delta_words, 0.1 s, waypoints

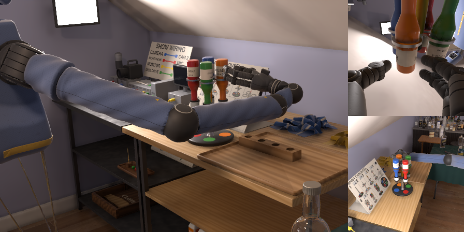R 212 369 1913, -77 -26 58, -60 -2 -80, 56, tips 0 -40 176, 15 38 178, -15 38 178. Base. Camera 663, -2 27 96, 100 6 0

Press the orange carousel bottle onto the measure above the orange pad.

R right 31 up 18 near 22 tipnear 1 tipright 1 open 1t500501500i500499500m500500500 B500500500
